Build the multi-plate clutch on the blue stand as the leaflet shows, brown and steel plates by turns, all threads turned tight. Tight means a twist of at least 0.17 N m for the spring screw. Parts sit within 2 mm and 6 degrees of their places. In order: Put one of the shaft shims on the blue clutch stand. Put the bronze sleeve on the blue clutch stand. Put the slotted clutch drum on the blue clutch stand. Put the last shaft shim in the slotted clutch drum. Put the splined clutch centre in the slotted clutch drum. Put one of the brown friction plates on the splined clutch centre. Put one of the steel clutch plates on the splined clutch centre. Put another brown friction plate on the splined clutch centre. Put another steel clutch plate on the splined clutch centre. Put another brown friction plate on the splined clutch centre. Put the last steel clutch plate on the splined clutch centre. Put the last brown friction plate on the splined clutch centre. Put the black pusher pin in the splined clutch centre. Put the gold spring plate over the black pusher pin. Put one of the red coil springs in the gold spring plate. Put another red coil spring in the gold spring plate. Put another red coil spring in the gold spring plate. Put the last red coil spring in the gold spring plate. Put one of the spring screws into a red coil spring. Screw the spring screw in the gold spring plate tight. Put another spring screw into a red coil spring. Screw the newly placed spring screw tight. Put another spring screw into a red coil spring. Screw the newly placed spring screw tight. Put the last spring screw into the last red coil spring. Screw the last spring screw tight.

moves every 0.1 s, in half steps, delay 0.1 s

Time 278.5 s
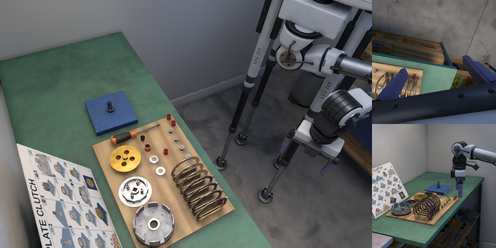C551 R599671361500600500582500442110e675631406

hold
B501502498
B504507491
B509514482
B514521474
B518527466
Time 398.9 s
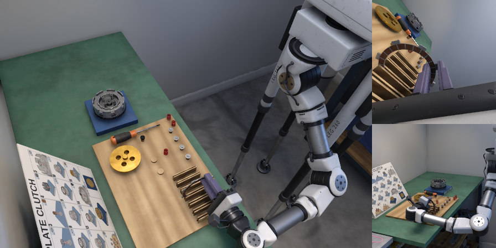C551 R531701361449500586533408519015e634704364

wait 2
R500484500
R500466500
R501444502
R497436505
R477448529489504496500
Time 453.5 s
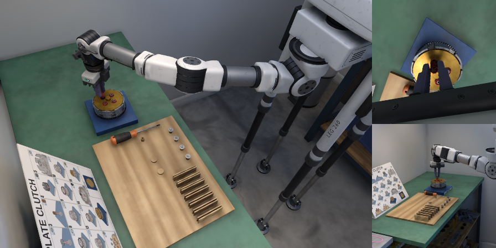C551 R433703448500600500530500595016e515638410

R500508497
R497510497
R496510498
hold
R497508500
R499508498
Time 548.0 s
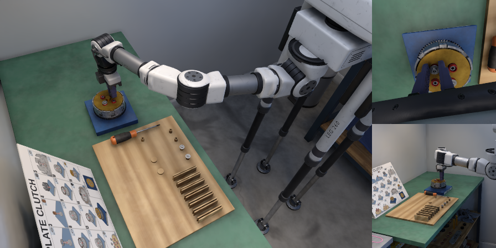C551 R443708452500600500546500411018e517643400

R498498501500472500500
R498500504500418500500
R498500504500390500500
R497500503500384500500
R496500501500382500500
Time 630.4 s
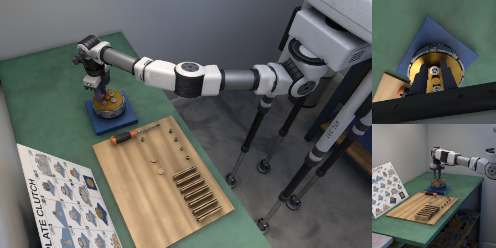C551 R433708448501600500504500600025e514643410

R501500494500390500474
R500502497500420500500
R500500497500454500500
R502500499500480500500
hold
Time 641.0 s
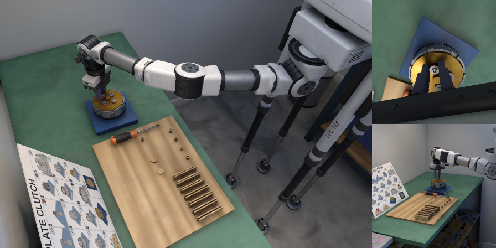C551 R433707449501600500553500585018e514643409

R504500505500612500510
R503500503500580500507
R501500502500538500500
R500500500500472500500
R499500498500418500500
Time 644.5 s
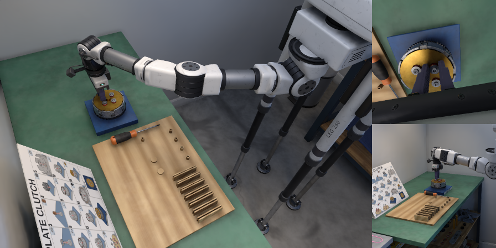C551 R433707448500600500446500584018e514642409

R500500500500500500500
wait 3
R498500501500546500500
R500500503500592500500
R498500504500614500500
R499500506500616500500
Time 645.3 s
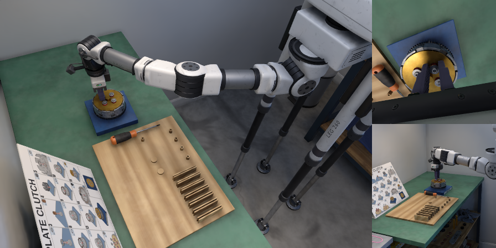C551 R433707448500600500484500599018e514642409

R501500504500616500500
R501498504500616500500
R501498504500616500500
R503498503500612500510
R503498503501582502507
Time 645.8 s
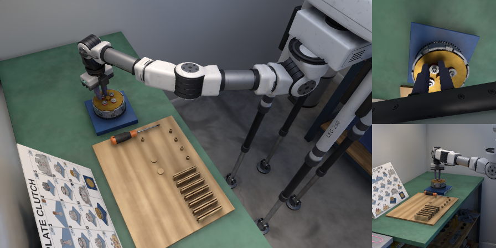C551 R433708449501600500570500572018e514643409

R501498502500538500500
R498498501500472500500
R497500500500418500500
R497502497500388500500
R499500496500384500500
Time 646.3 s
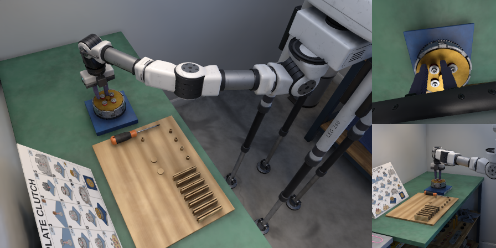C551 R433707449500600500570500572025e514643409

R499500496500384500500
R498500494500384500500
R499500496500382500500
R502500496500390500474
R502500496500420500500
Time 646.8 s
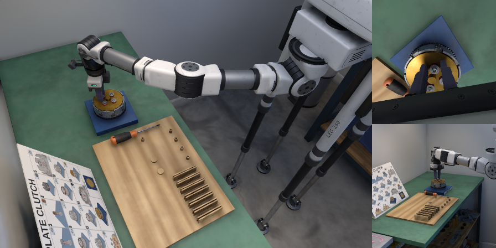C551 R433707448501600500473500596025e514642409

R500500497500462500500
R498500501500526500500
R500500503500582500500
R499500506500612500500
R499500506500618500500
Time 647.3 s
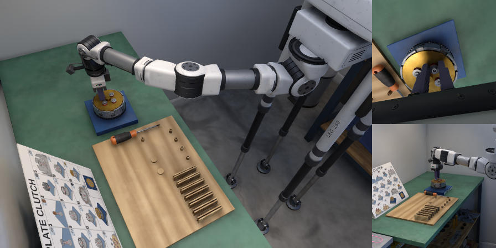C551 R433707448501600500484500599018e514642409

R501500504500616500500
R501500504501616502500
R503500503500616500500
R503500503500610500510
R503500503500580500507
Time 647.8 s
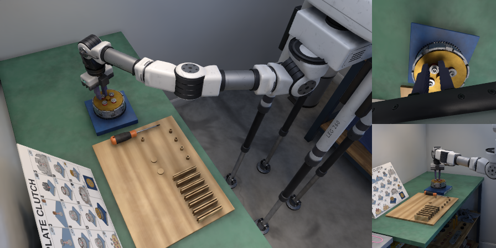C551 R433707449500600500577500564018e514643409

R501500502500538500500
R500500500500474500500
R497500500500418500500
R497500497500388500500
R497500497500384500500
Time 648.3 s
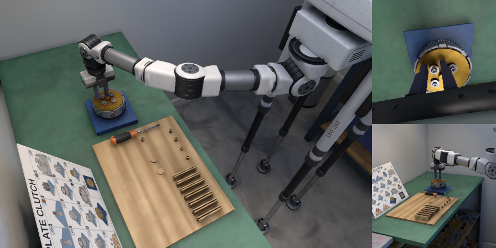C551 R433707449500600500569500572025e514643409

R498500494500384500500
R499500496501384502500
R501500494501384502500
R502500496500390500474
R500500497500418500500
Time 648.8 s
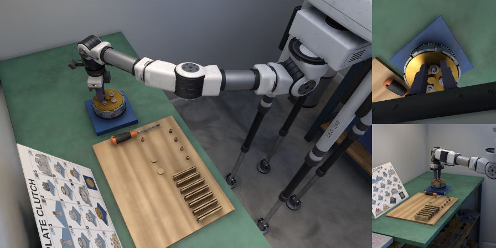C551 R433708448500600500484500599025e515642408

R500500500500462500500
R500498500500528500500
R500498503500582500500
R499498506500610500500
R501498504500616500500
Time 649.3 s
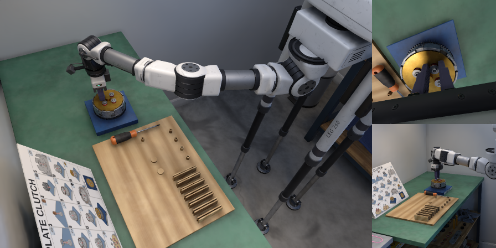C551 R433708448500600500474500597018e514642409

R501498504500618500500
R501498504500618500500
R503498503500616500500
R503498503500610500510
R503498503500580500507
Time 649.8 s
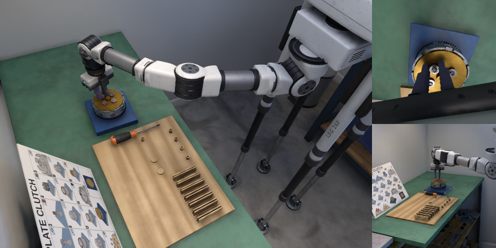C551 R433708449500600500577500564018e514644409

R501498502500538500500
R500500500500472500500
R497502497500418500500
R497502497500390500500
R497500497500384500500
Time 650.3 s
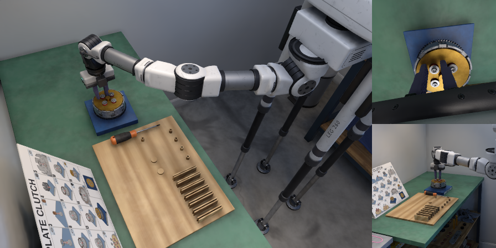C551 R433707449500600500570500572025e514643409

R499500496500382500500
R499500496500382500500
R501500494500384500500
R501500494500390500474
R500500497500420500500
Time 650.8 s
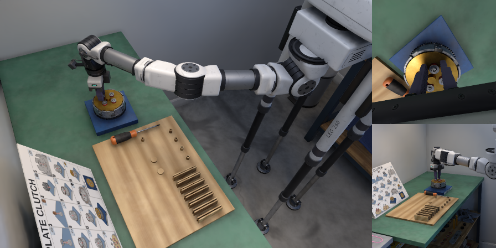C551 R433707448500600500474500596025e514642409

R500500500500454500500
R500500500500482500500
hold
R500500500500500500500
hold
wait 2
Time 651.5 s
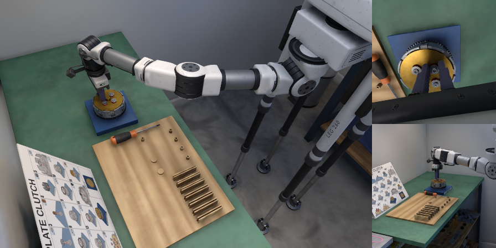C551 R433708448500600500446500584018e514642409

R501500502500546500500
R500500503500592500500
R498500504500614500500
R501498504500616500500
R501498504500618500500
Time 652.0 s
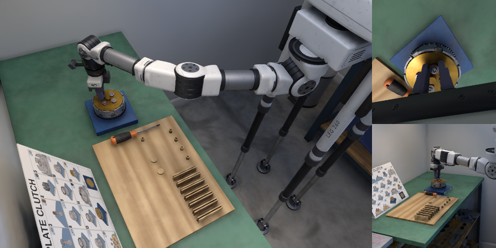C551 R433708448500600500505500600018e514643409

R501498504500618500500
R503498503500616500500
R503498503500610500510
R503498503500580500507
R501498502500538500500
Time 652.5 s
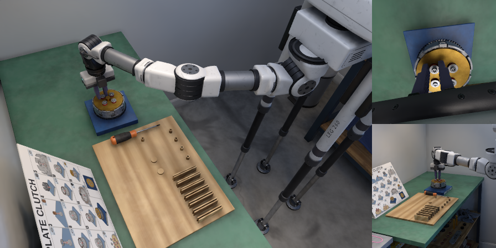C551 R433708449500600500589500546018e514644409

R500498500500472500500
R499500498500418500500
R497502497500390500500
R497502497500384500500
R499500496500382500500
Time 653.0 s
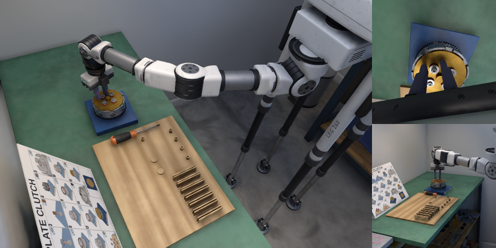C551 R433708449500600500544500590025e514643409

R499500496500382500500
R501500494500384500500
R501500494500390500474e502488499
R500500497500420500500
R500498500500462500500
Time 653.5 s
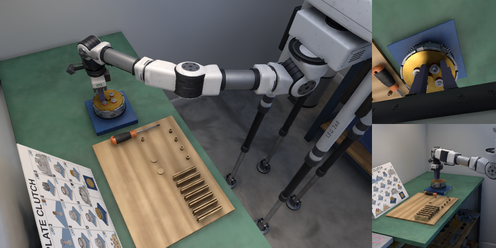C551 R433707447500600500453500588025e514641409

R500500503500528500500
R500500503500582500500
R498500504500610500500
R498500504500616500500
R501500504500618500500
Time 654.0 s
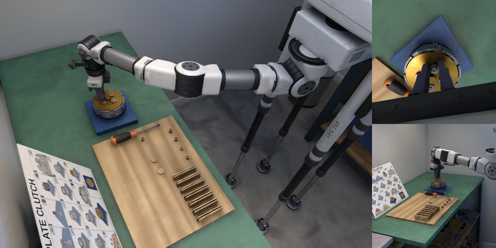C551 R433707448500600500515500599018e514642410

R501500504500618500500
R501500504500616500500
R503500503500610500510
R503498503500580500507
R501498502500538500500
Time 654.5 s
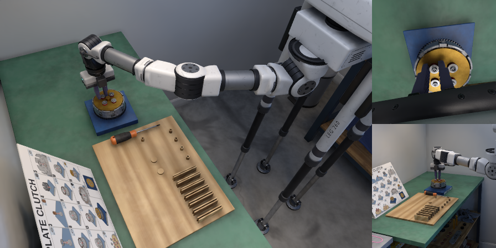C551 R433708449500600500589500546018e514643409

R498498501500472500500
R497498500501418502500
R497500497500390500500
R498502494500384500500
R499502496500382500500
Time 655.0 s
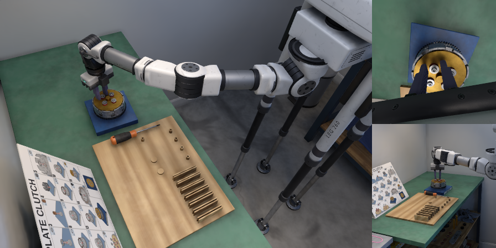C551 R433707449500600500544500590025e514643410

R499500496501382502500
R499498496501384502500
R501500494500390500474
R502502496500420500500
R502502499500462500500
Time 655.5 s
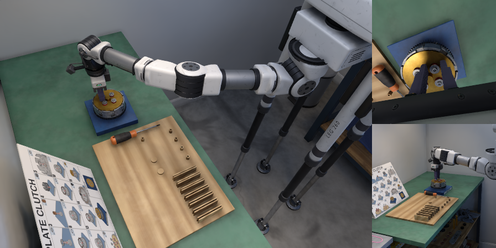C551 R433707447500600500453500588025e515642408

R500500503500528500500
R501500504499582498500
R499500506499610498500
R501498504500616500500
R501498504500618500500
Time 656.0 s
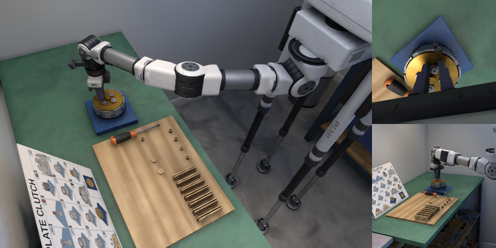C551 R433708448500600500515500599018e514642409

R503498503500618500500
R504498505500616500500
R503498503500610500510
R503498503499580498507
R501498502500538500500
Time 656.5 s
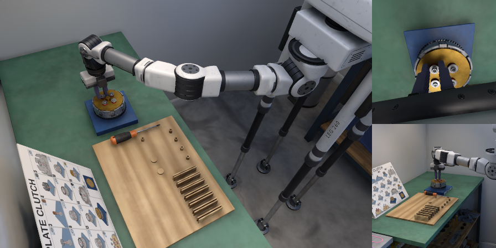C551 R433708449500600500589500546018e514643409

R500498500500474500500
R499498498500418500500
R497502497502388499500
R496502495500384500500
R498500494500384500500
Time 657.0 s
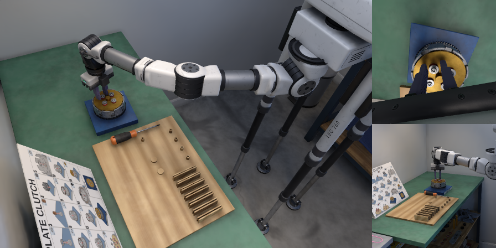C551 R433707449500600500553500585025e514643409

R499498496500384500500
R501500494500382500500
R502500496500388500474
R500500497500420500500
R502500499500456500500
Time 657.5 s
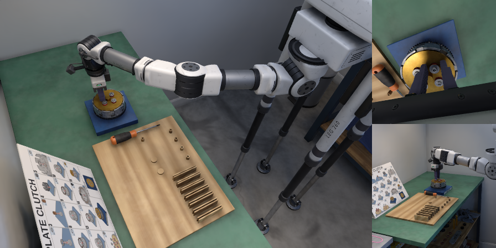C551 R433707447500600500453500588025e515642409

R500502500500482500500
hold
hold
hold
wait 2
R501500502500538500500
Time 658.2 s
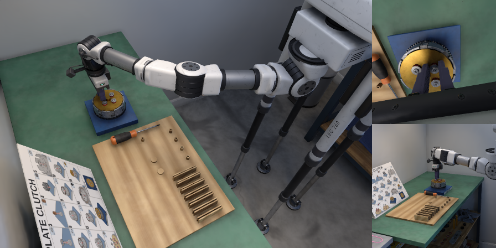C551 R433707448500600500446500584018e514642409

R500500503500578500500
R500500503500596500500
R500500503500598500500
R501500504500598500500
R501500504500598500500
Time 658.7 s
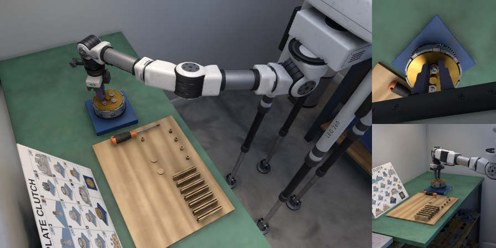C551 R433707448500600500521500598018e514643409

R501500504500598500500
R503500503500598500500
R503500503500598500500
R503500503500592500500
R503500503500560500500
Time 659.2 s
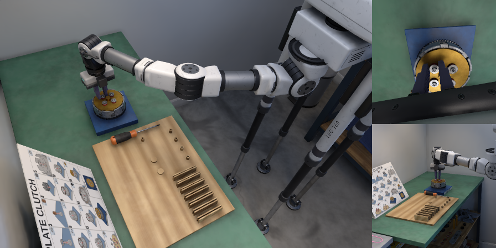C551 R433707449500600500588500548018e514644409

R501500502
hold
hold
R501500502500500500510
R501500502500500500507
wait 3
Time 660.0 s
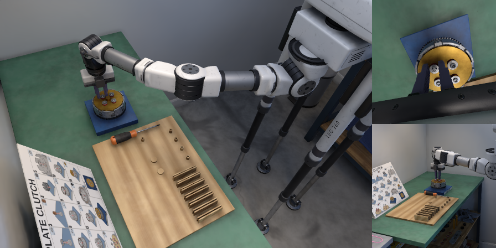C551 R434707449500600500592500538026e514644409

hold
R499500498500476500500
R496500498500432500500
R496500498500398500500
R497500497500384500500
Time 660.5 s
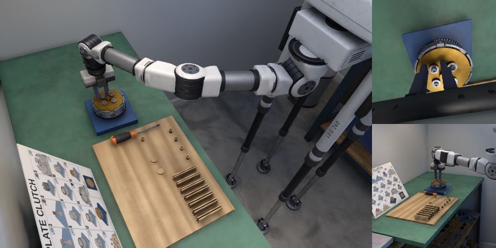C551 R433707449500600500577500564025e514643409

R498500494500382500500
R498500494500384500500
R499500496500384500500
R502500496500384500500
R502500496500402500474
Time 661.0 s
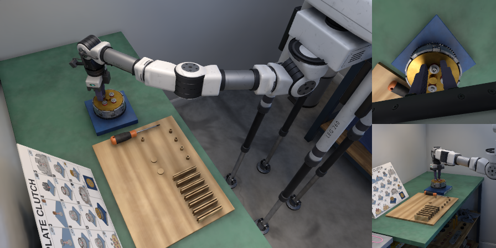C551 R433708448501600500483500599025e514642409

R500500497500438500500
R500500500500490500500
R498500501500548500500
R500500503500584500500
R500500503500596500500
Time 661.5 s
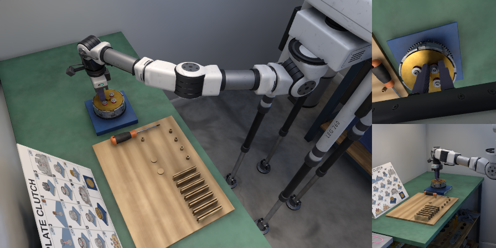C551 R433707448501600500470500595018e514643409

R500500503500598500500
R501500504500600500500
R501500504500600500500
R501500504500598500500
R503500503500598500500
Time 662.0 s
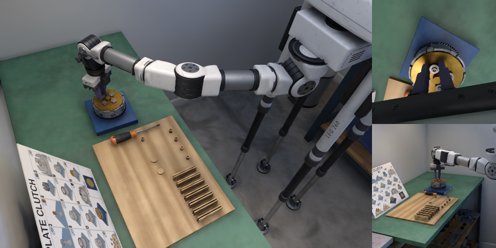C551 R433707449500600500553500585019e514643409

R503500503500600500500
R504500502500580500500
R501500502500542500500
hold
hold
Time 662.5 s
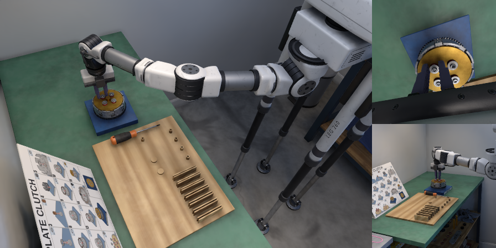C551 R433708449500600500592500539018e514644409

R501500502502500499510
R501500502502500499507
hold
hold
R499500498500492500500
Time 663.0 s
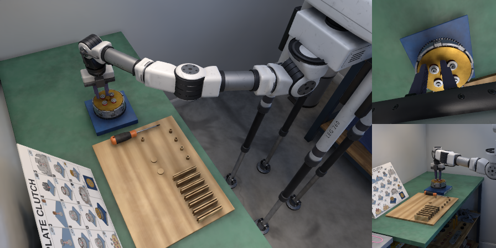C551 R434707449501600500592499538025e514644409

R497500497500454500500
R497500497500412500500
R497500497500390500500
R497500497500384500500
R497500497500384500500
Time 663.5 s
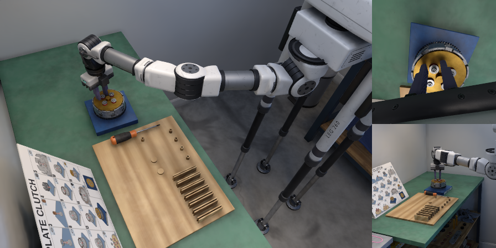C551 R433708449501600500544500590025e514643409

R499500496500384500500
R501500494500384500500
R501500494500388500474
R500498497500420500500
R500498500500462500500
